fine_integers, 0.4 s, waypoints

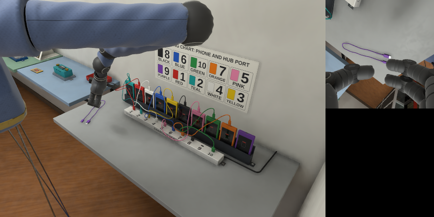R 525 49 1026, 5 46 -89, -77 -55 -33, 18, tips 0 -21 159, 15 20 160, -15 20 161. Base. Camera 35 -951 1661, 58 61 -54, 73 -69 1
52452,4932,102562,-24253,11494,2162,1836,0,-2093,15895,1517,1993,16017,-1517,1993,16050,0,0,0

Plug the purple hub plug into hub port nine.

50953,8218,100146,-28906,1911,1465,1861,0,-2096,15897,1517,1992,15972,-1517,1997,16009,-3,-3,0
